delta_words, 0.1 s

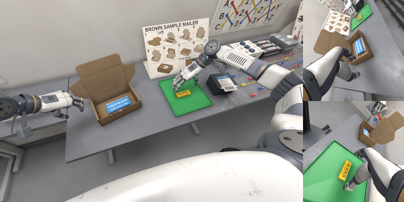R 190 535 473, 0 100 0, -94 0 -34, 96, tips 15 -18 120, 21 110 121, 4 111 123, -12 112 119, -27 106 101. L -327 466 271, -6 98 17, -78 6 -63, 45, tips 15 -17 125, 24 -77 125, 6 -77 125, -10 -40 66, -22 -39 60. Base. Head -19 55. Camera 613, 0 82 58, 100 0 0

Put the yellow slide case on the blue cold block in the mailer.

R down 12 tipaway 0t500503501i500500500m500499500r500500499l500502499 L right 0 open 1t500500500i500500500m500500500r500500500l500499500 B500500500
